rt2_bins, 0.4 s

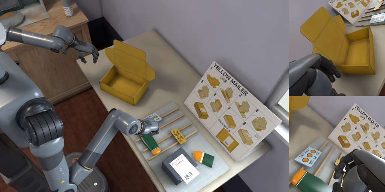R 417 -354 979, 0 -1 -100, 97 -23 1, 1, tips 17 32 108, 25 54 109, 6 44 75, -13 40 67. L 493 188 1004, 1 0 -100, -82 57 -1, 36, tips 16 -20 123, 26 -73 124, 6 -73 124, -15 -73 121. Base. Camera 21 -731 2019, 41 42 -81, 71 -70 0

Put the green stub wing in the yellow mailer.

0 130 128 118 128 128 130 243 128 125 127 129 138 127 128 128 128 128 128 128 128 128 128 128 128 128 159 128 128 128 128 128 128 128 128 128 128 128 128 128 128 128
